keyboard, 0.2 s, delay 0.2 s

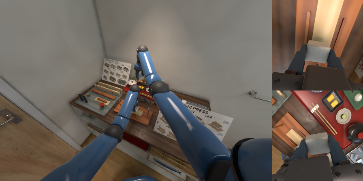R 34 421 675, -4 99 15, 84 -5 55, 49. L -7 646 503, 1 100 2, 43 -2 90, 49. Base. Head -9 41. Camera 1569, 0 66 75, 100 0 0

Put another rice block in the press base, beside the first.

R> x1 L> f1 w1 x1
